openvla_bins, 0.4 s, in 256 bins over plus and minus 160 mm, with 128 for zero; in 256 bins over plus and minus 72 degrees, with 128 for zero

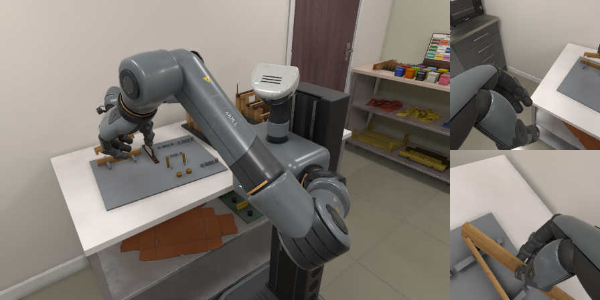R -533 -51 1410, 23 93 27, -76 0 66, 2, tips 16 38 123, 24 57 125, 6 57 124, -13 56 121. L -187 -18 626, 15 50 86, 99 -7 -13, 29, tips 17 -24 123, 26 -70 125, 6 -70 124, -15 -70 121. Base. Camera 728, -3 -88 -48

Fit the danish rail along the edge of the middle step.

140 104 113 128 91 109 0 128 127 128 128 127 128 128 128 128 128 128 128 128 128 128 128 128 128 77 128 128 128 128 128 128 128 128 128 128 128 128 128 128 128
